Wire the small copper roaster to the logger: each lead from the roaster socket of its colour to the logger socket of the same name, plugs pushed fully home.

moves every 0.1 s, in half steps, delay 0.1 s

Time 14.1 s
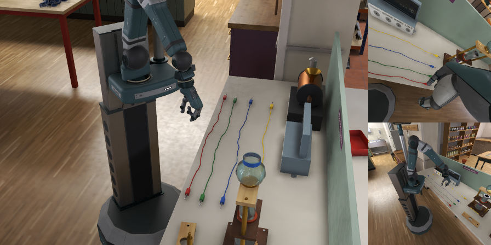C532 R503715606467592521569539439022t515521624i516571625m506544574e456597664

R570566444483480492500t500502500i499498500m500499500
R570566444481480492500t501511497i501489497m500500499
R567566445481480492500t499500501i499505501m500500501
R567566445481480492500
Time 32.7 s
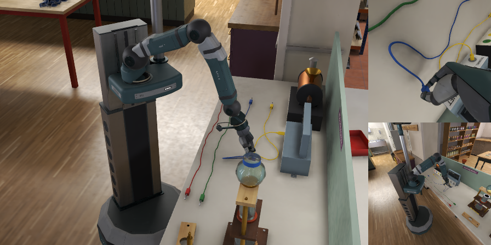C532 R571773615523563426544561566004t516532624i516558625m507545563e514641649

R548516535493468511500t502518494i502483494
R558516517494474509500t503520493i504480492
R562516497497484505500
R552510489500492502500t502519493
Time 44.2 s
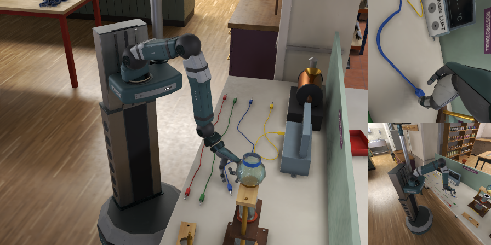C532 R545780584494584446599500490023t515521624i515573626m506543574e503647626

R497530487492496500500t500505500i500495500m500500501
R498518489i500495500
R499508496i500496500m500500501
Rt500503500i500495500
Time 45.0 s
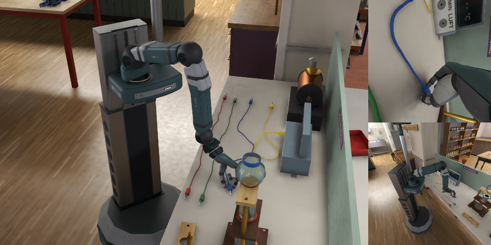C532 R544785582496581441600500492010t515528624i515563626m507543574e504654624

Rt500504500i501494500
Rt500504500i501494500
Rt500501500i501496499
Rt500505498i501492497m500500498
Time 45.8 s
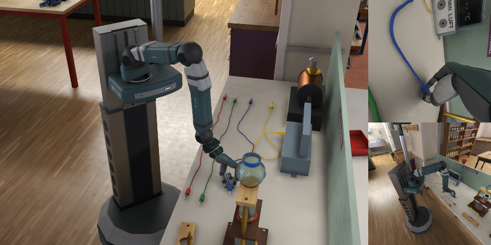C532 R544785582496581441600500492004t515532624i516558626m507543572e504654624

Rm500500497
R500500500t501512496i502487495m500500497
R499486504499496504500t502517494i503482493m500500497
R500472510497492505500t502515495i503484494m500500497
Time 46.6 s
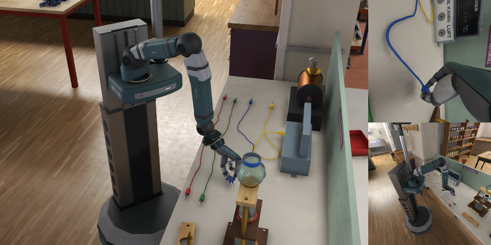C532 R546776587496578437600508504004t515532624i516558626m507544565e504646628

R530486541489468520500
R532496542490468518500
R532500542488468518500
R532502542488468518500
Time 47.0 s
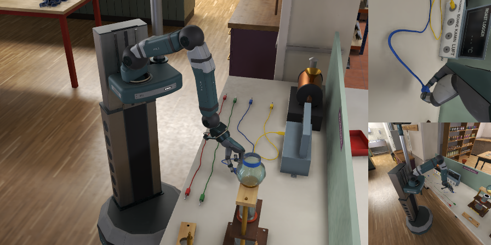C532 R552774595501572431594522525005t515531624i516558625m507545563e506642634

R534504542488468516500
R534504542488468516500
R534504542488468516500
R534502542488468516500
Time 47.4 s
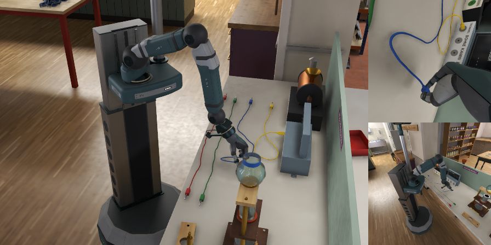C532 R559774603510566426583536543005t515531624i516558625m507545563e510642640

R531504544488468516500
R531504544489466514500
R534504542489466514500
R534502542489466514500
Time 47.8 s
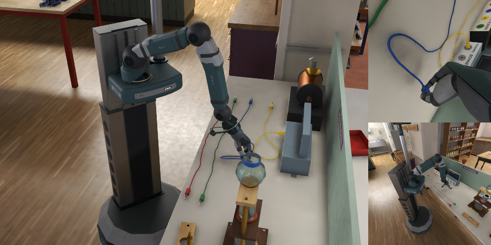C532 R566775612521561424566549557005t515531624i516558625m507545563e513642645

R532502542489466514500t501509497i501491497
R534504540489466514500t501511497i502489497
R541508536489466512500t501513496i502487495
R549510529489468512500t502515496i503485495
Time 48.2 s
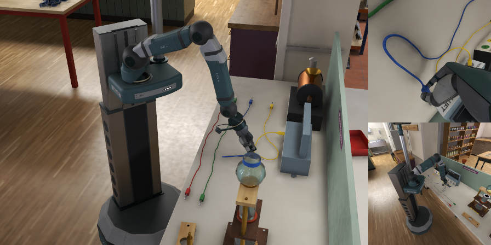C532 R574775620533557425545560566005t516532624i516558626m507545563e516643651

R557514513492476508500t502517495i503483493
R562514495495486505500t502519494i503482493
R552510489497492503500t502518494
R535502491
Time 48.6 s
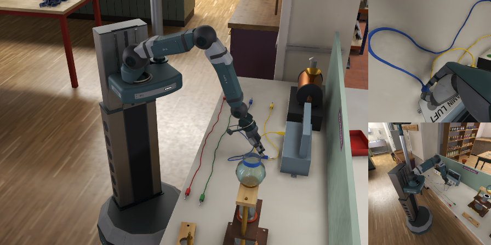C532 R586778621541555427531567568004t516532624i516558625m507545563e520649653

R515498497t502515495i503484494
Rt501509498i502490497m500501499
Rt501507498i501492497
R500500500
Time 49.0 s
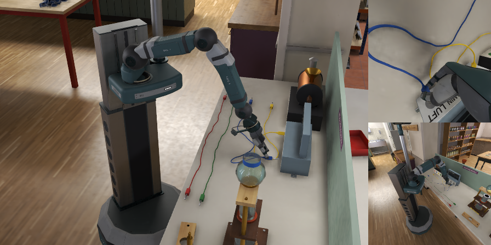C532 R589778621542555427530567568005t516532624i516558626m507545563e521651653

R502500500
R509500496
R516500493500498502500
R520500492
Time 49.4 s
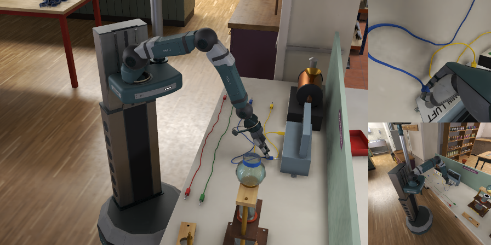C532 R590778620542555427530567568005t516532624i516558625m507546562e521652653

R522498495
R513498497
hold
hold
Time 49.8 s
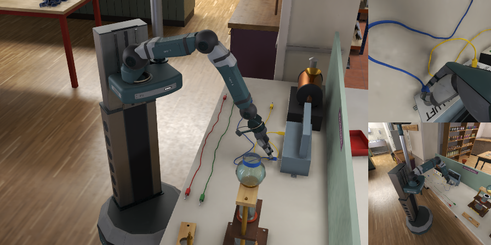C532 R594778619542555428529567568005t516532624i516558625m507546562e521654653

R507498497t501510497i502490497m500499501
R515498495t502517495i503483494
R520498492t502520493i504480492
R525496491t501524490i504476489
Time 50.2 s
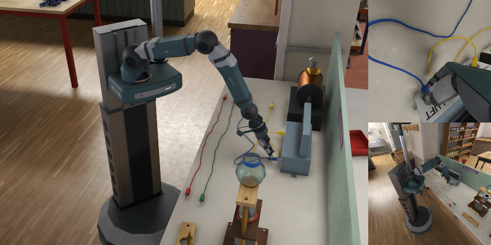C532 R595778619541555428529567568004t517532624i517557625m507545563e522654653

R526496492t502528488i504472486
R526498492t502532485i503468482
R531496490t502535483i505465479
R533494489t503538480i508461475
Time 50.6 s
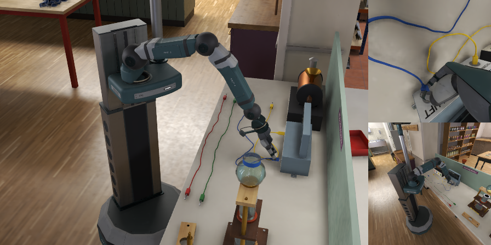C532 R597778618541556428528567568003t519533624i517557625m507545563e522656653

R529498490t503540478i508460474
hold
Rm500500499
hold
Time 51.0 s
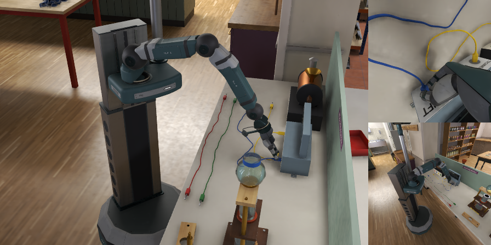C532 R600778618541556428528567568003t518533624i517557625m507545563e523658653

Rt502538480i507463476
R509498496t501532485i506468482m500501500
R505498497t500525490i504475488
R498500500t499520493i503479491
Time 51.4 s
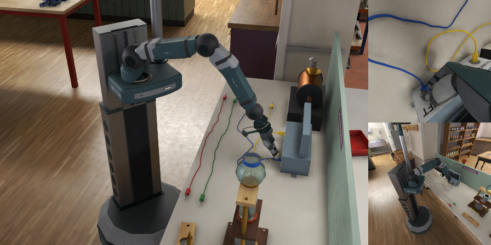C532 R600778618541556428528567568003t518532624i517557625m507545562e523658653

R496500501t500517494i503482493
R496500501t500515495i502484493
R496500501t499509497i500490496
Rt500507498i500492497
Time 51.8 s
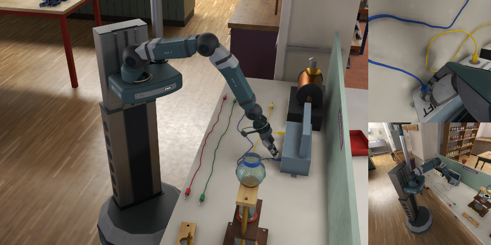C532 R599778618542555428529567568005t517532624i516557625m507546563e522657653

Rt501508498i502491497
Rt501507499i501493498
R498498502t500503499i500497499
Rt500499500i500501500
R500498502t500497500i500503500
R499496504t500495500i499505500
R492492510500500498500t500493500i499510500m500498504
R482486516503502497500t499496500i499508500m500497505
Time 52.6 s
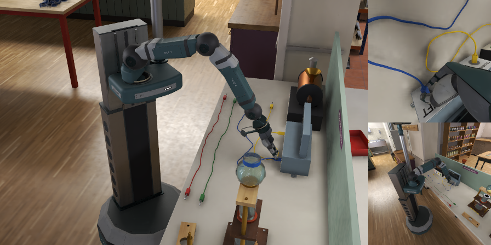C532 R599778618542555428529567568010t516528624i516561625m507546563e522656653

R466474525505506495500t500499500i500505500m500499505
R447464525508510493500t500501500m500500503
R428462500505516495500t500501500m499502505
R415464469505520497500
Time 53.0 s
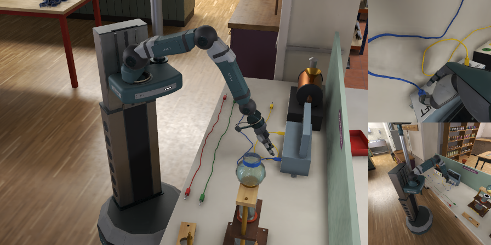C532 R592773623541556428534564569016t516525624i515568626m507544568e520648655

R409466449505522497500
R408468443503522497500m500500502
R409470441503524497500
R407470438502524498500
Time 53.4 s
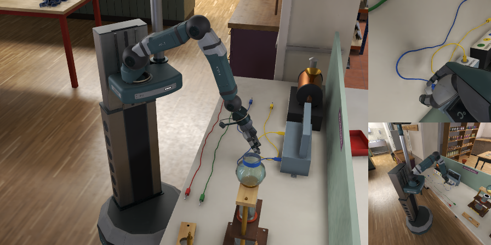C532 R574766615531557424546561565017t516525624i515568626m506545572e512636651

R405472438502526498500m500499501
R407476438503528497500
R408478436503528497500m500499501
R406480436503530497500m500500501
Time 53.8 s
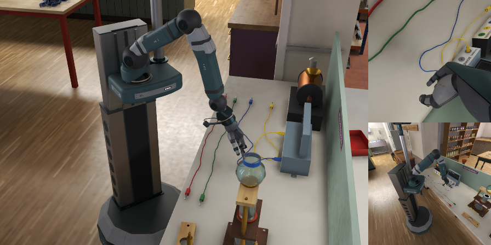C532 R554760603518558421558559556016t516525624i515568626m506544573e503628644

R403484438503530497500
R403488438501532496500
R401488439501532494500
R400490441501534494500
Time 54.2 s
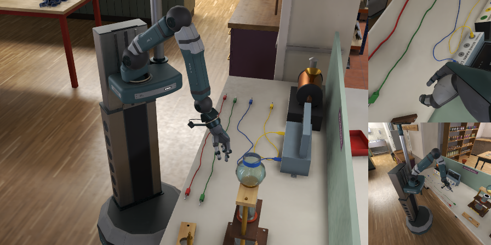C532 R534757591503559420571555543016t516525624i515568626m506544574e493624637

R398490443503534495500
R398492445503534495500
R397494448501534494500
R397494448501536494500
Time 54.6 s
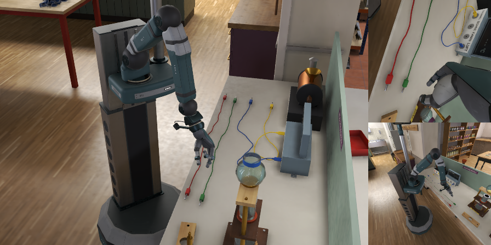C532 R513755580486561422582552526016t516525624i515568626m506544574e483621631

R394494452501536494500
R391496455499536494500
R390498459500538492500
R390500461500538492500
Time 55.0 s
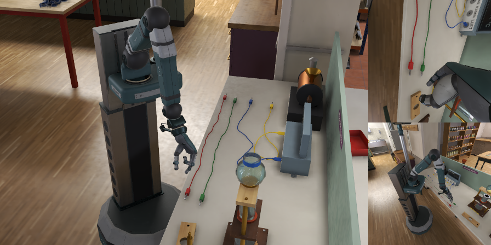C532 R492754571470563428588547504016t516525624i515568626m506544574e472620625

R389500463500538492500
R389502465500538492500
R388504469500538492500
R387504473498538491500
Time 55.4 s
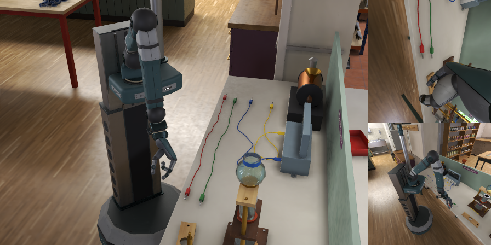C532 R469754564455565439589541479016t516525624i515568626m506544574e461620621

R386506477498538491500
R386506479498538491500
R387508481495536493500
R387510483495536493500
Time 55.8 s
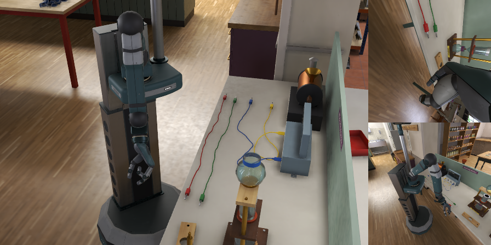C532 R446755559444568452582535455016t516525624i515568626m506544574e449622617

R388512489496538491500
R387512491496538491500
R389514494494538490500
R388514496494538490500
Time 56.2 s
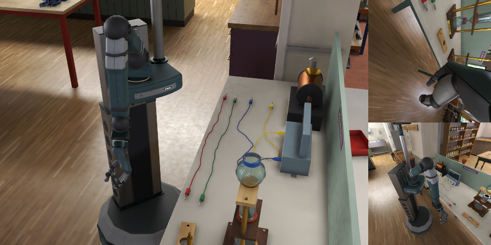C532 R423758557438571466569529434016t516525624i515568626m506544574e437625614

R387516500494536490500
R389518502492536490500
R390520506492536490500
R391520511492536490500
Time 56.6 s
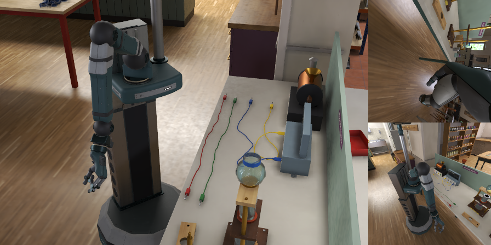C532 R401762557436574480551521416016t516525624i515568626m506544574e424629613

R393522513490536492500
R392524515488536491500
R394526517488536491500
R397526522490534490500
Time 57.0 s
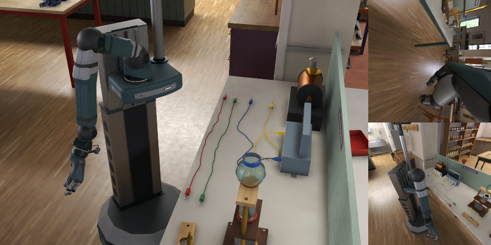C532 R378766559438578491528511405016t516525624i515568626m506544574e412636614

R408522525490532492500
R421520523489528493500
R441516518493520496500
R460510514495514497500
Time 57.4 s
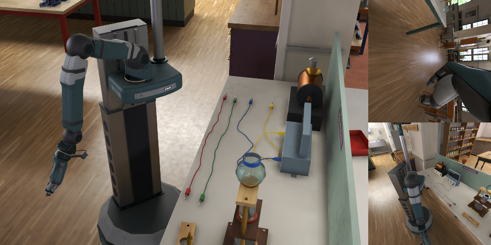C532 R360772564443582499506502400016t516525624i515568626m506544574e401642616

R480504508
hold
hold
R500500500
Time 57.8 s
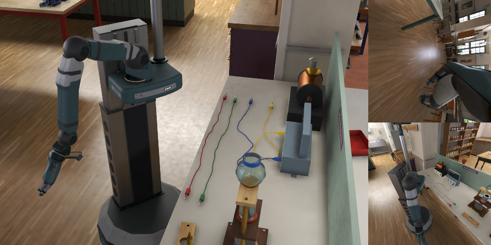C532 R354773566444583500499500400016t516525624i515568626m506544574e398644617

hold
B500500505
B501500513
B502500523
R502500499 B502500532
